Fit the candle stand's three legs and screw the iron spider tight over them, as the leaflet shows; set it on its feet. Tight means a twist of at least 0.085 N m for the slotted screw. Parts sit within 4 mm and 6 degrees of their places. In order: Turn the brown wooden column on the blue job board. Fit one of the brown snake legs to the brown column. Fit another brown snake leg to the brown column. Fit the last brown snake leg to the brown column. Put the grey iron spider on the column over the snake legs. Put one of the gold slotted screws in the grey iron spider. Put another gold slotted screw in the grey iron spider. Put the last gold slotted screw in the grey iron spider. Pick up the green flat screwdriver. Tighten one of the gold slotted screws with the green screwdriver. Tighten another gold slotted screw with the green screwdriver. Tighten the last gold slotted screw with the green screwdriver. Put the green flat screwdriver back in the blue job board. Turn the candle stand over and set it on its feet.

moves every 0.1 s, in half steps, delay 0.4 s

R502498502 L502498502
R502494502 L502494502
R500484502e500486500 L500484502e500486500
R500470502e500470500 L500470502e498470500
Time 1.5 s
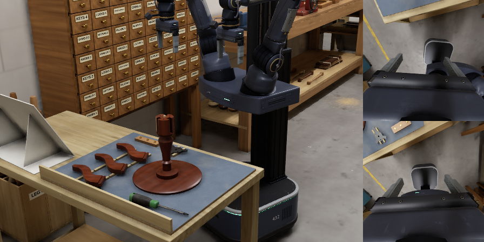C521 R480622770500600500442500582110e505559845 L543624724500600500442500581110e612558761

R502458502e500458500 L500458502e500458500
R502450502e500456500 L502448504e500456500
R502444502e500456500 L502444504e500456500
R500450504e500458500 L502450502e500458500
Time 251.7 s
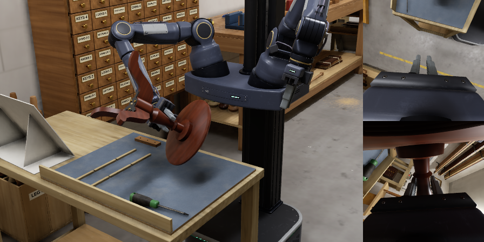C521 R485652634535500406550415518036e436596735 L573626594471595493544520588016e614533664

R506454501524500436500
R506466501521500438500
R508482501521500438500
R508490501521500438500
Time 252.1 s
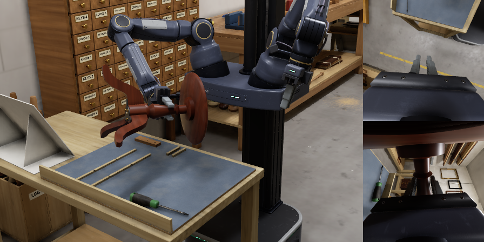C521 R487641633535500406504400501036e435591739 L573626594471595493544520588016e614533664

R508494501522500436500
R508494501522500436500
R506494501521500440500
R508498501519500445500
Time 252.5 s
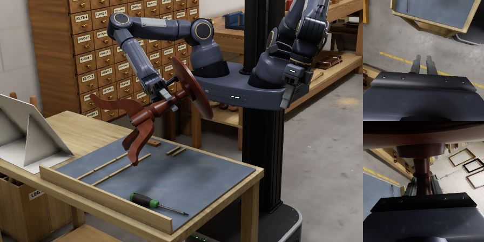C521 R488635633535500406457411484035e434590743 L573626594471595493544520588016e614533664

R506508503519500447500
R508520503518500449500
R504532500516500453500
R506536501514500457500
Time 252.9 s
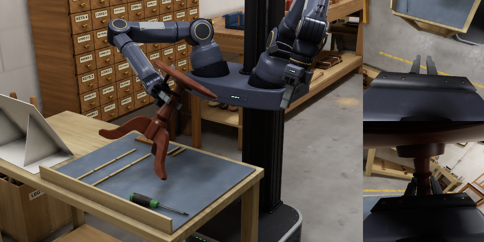C521 R490635632535500406422445471035e432597745 L573626594471595493544520588016e614533664

R504538502511500471500
R504532502505500484500
R502530502
R500528504502500498500
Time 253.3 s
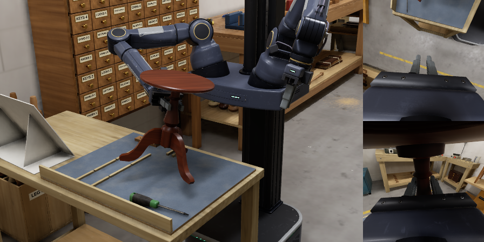C521 R491639632535500406408483466035e432608747 L573626594471595493544520588016e614533664

R500520504
R502510502
R502502502
hold
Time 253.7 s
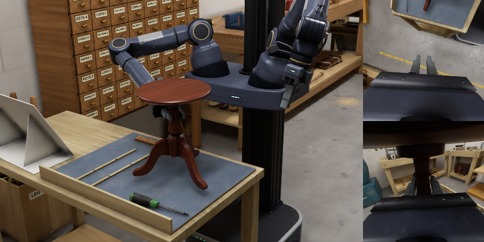C521 R492648632535500406406499465035e433617748 L573626594471595493544520588016e614533664

hold
R500494502500500498500
hold
hold
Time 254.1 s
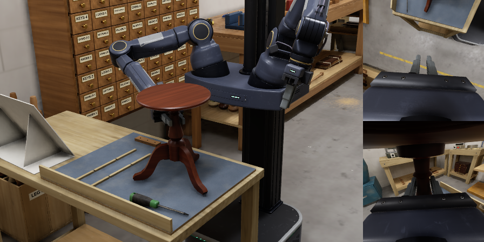C521 R492652632535500406406499465035e433619748 L573626594471595493544520588016e614533664

R502496502498500500500
hold
hold
R500498502
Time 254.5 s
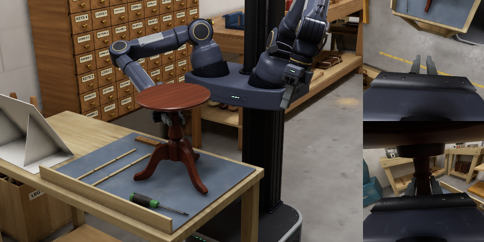C521 R492652632535501406406500465035e433619748 L573626594471595493544520588016e614533664

R500502502
R502504502
R502504502
R502504502
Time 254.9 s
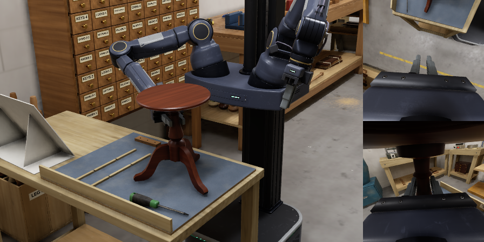C521 R492652632535500406406500465035e433620748 L573626594471595493544520588016e614533664

R500504502
R500504502
R500506504
R498508504
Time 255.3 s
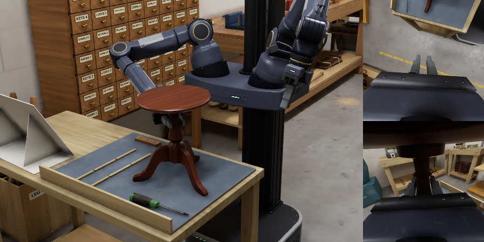C521 R492653632535500406406500465035e433621747 L573626594471595493544520588016e614533664

R500496502500500500500
hold
hold
R498496502500500498500
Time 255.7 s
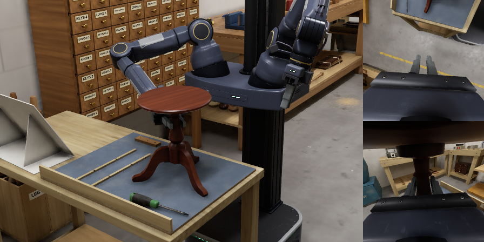C521 R492654632535499406406499465035e434621747 L573626594471595493544520588016e614533664

hold
hold
R500496502500500500500
hold
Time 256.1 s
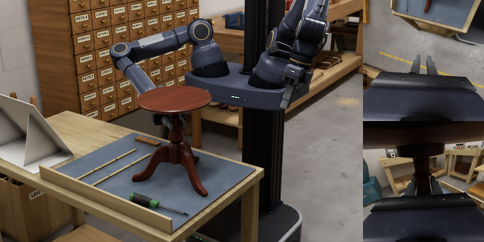C521 R492654632535500406406499465035e433621747 L573626594471595493544520588016e614534664

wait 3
R502498502500500500525
hold
hold
R500498502
hold
hold
R497500508
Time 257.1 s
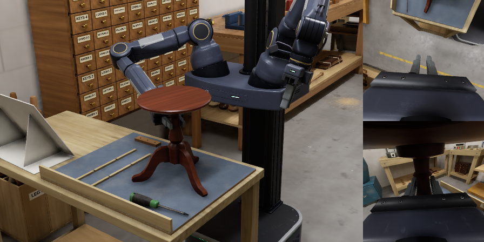C521 R492654632535500406406499465037e433621747 L573626594471595493544520588016e614534664

R492500521502500498500
R486500543
R478498564500500502500
R473498576497500508500
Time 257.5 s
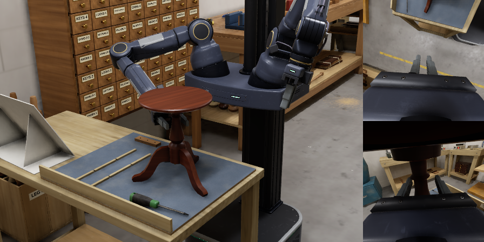C521 R492654632535500406406499465060e433621747 L573626594471595493544520588016e614534664

R473498578493500515500
R473498578490500525500
R471498584485500537500
R471498584484500543500
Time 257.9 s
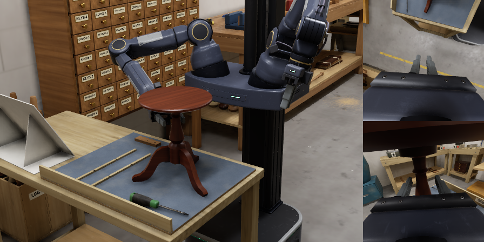C521 R488654642535501406406499465060e431619755 L573626594471595493544520588016e614534664

R473500580484500543500
R476500568487498537500
R484498549490498525500
R492498527495500514500
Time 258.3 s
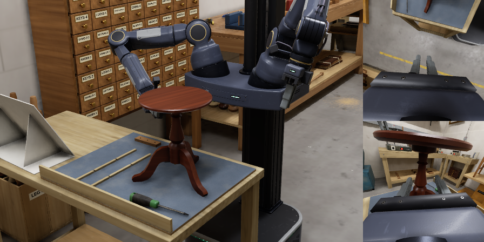C521 R482654659535500406409476466060e429612770 L573626594471595493544520588016e614534664

Re503502514
hold
hold
hold
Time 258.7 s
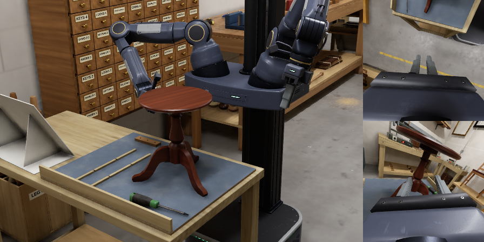C521 R477654671535500406417453469060e430605781 L573626595471595493544520588016e614534664

hold
hold
hold
hold
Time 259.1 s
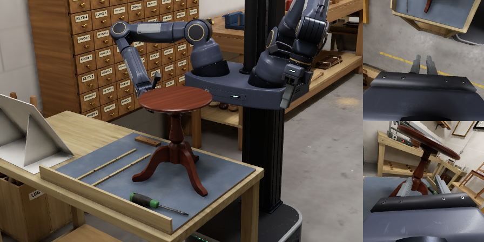C521 R477654672535501406418452469060e430606783 L573626594471595493544520588016e614533664

hold
R502498502
hold
hold
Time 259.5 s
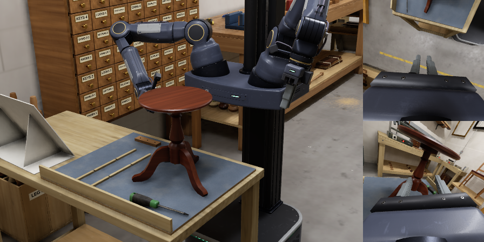C521 R477654672535501406418452469060e430606783 L573626594471595493544520588016e614533664

hold
